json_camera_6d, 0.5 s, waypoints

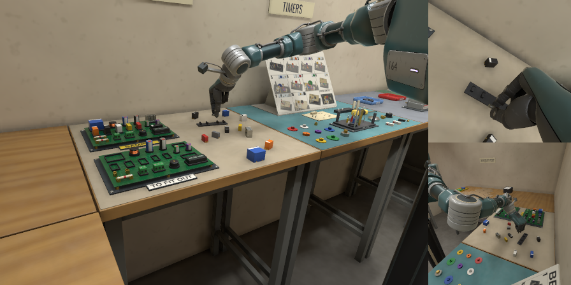R 5 -110 987, -6 93 37, -36 -37 86, 0, tips 15 37 125, 17 54 126, 6 44 65, -10 41 59, -21 40 53. Base. Camera 1178, 5 -92 -38
{"arm": {"position": [0.005, -0.110, 0.987], "rotation": [-0.933, 0.082, -0.351, -0.356, -0.369, 0.859], "gripper": 0.000, "thumb": [0.015, 0.037, 0.125], "index": [0.017, 0.054, 0.126], "middle": [0.006, 0.044, 0.065], "ring": [-0.010, 0.041, 0.059], "little": [-0.021, 0.040, 0.053]}, "base": [0.000, 0.000, 0.000]}

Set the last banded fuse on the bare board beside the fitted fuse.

{"arm": {"position": [-0.071, -0.072, 0.848], "rotation": [-0.910, 0.104, -0.400, -0.409, -0.369, 0.835], "gripper": 0.000, "thumb": [0.016, 0.047, 0.122], "index": [0.018, 0.044, 0.123], "middle": [0.006, 0.045, 0.064], "ring": [-0.010, 0.041, 0.058], "little": [-0.021, 0.041, 0.052]}, "base": [0.000, 0.000, 0.000]}
